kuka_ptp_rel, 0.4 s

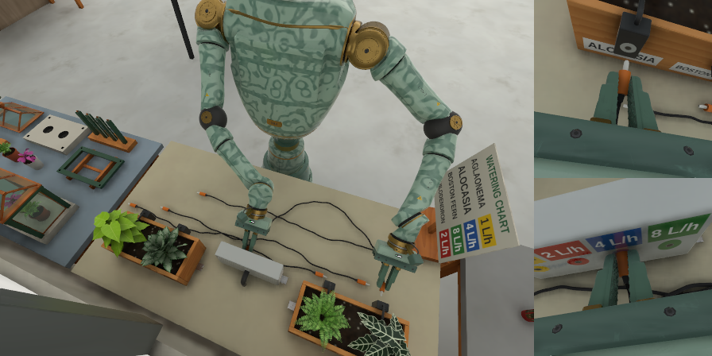R joints 52 -8 -89 49 20 -65 -76, 562 63 54, 75 3 -67, 4 -100 1, 13. L joints 18 61 -37 80 53 -26 -149, 518 493 90, 73 0 -68, 3 -100 3, 12. Torso joints 474. Base. Camera 766 260 902, -49 -24 -84, -38 92 -4

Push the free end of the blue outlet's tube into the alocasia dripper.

R: PTP_REL {A1 0.01, A2 -0.05, A3 -0.01, A4 -0.12, A5 0.01, A6 0.08, A7 -0.04}
R: GRIP(0.0)
L: PTP_REL {A1 2.42, A2 -1.41, A3 -1.56, A4 -2.62, A5 1.65, A6 0.24, A7 -2.41}
L: GRIP(0.4)
